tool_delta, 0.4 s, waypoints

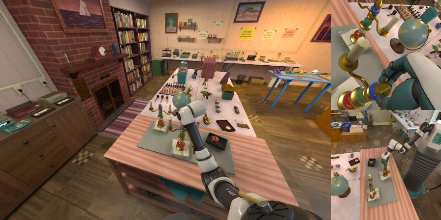R 117 495 529, 0 100 0, -15 0 99, 19, tips 13 28 124, 24 63 125, 6 62 125, -10 43 56, -22 42 51. Base. Camera 1556, 0 58 81, 100 0 0

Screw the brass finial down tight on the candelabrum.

R501500499500500499517t501490499i500512499m500512500r500499502l500499501 B500499500
